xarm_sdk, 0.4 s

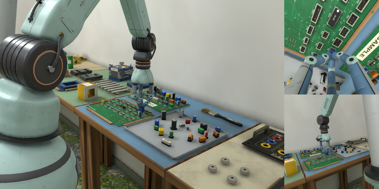R 391 219 44, 0 0 -100, 99 16 0, 2, tips 0 -8 147, 8 4 147, -10 5 146. Base. Camera -108 -641 411, 48 82 -31, 87 -49 3
arm.set_servo_cartesian([391.2, 219.2, 43.9, -179.8, 0.1, 99.4])
arm.set_gripper_position(15)
arm.move_thumb(0.0, -7.7, 146.8)
arm.move_index(7.8, 4.4, 147.2)
arm.move_middle(-9.6, 5.5, 146.4)
base.move(0.0, 0.0, 0.0)

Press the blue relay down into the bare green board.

arm.set_servo_cartesian([391.2, 219.4, 27.7, -179.8, 0.1, 99.4])
arm.set_gripper_position(0)
arm.move_thumb(0.0, -3.9, 146.7)
arm.move_index(3.8, 1.9, 147.0)
arm.move_middle(-3.5, 1.6, 146.8)
